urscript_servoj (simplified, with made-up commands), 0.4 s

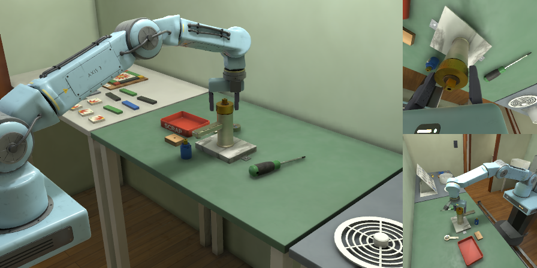R joints -7 66 -15 44 -10 85 101, 763 21 149, 0 1 -100, 76 -65 -1, 64. Torso joints 587. Base. Camera -192 -950 680, 59 70 -42, 75 -66 -4
servoj([-0.1153, 1.1514, -0.2619, 0.7676, -0.1698, 1.4808, 1.7690])
rq_move(29)
set_torso([0.587])
set_base([0.000, 0.000, 0.0000])

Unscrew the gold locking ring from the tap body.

servoj([-0.1222, 1.1355, -0.2664, 0.8052, -0.1542, 1.4540, 1.8229])
rq_move(170)
